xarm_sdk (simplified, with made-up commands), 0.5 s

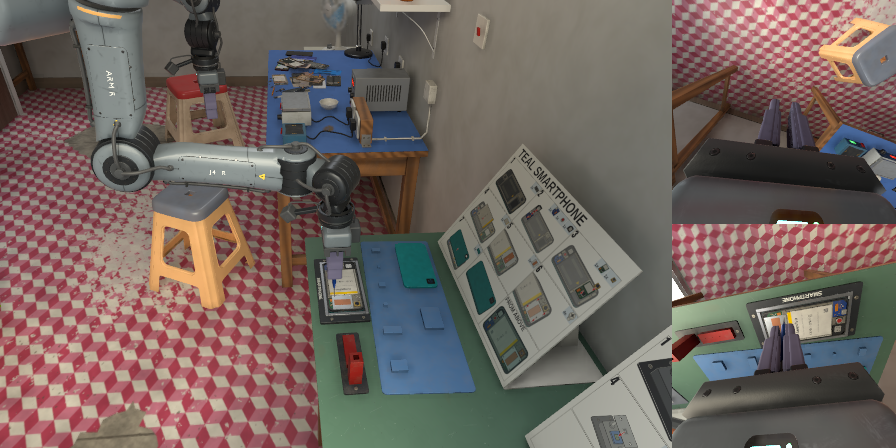R 213 -504 85, 0 -1 -100, 77 64 0, 7. L 455 70 191, -1 0 -100, 62 79 -1, 15. Base. Camera -405 -906 721, 68 44 -58, 56 -83 3
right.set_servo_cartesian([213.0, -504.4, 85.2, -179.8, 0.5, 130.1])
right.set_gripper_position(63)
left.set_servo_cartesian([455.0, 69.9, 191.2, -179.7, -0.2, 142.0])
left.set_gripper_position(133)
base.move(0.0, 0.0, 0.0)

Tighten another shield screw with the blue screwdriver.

right.set_servo_cartesian([213.3, -504.1, 87.9, -180.1, -0.1, 145.7])
right.set_gripper_position(0)
left.set_servo_cartesian([455.2, 70.4, 191.4, -179.7, -0.2, 142.0])
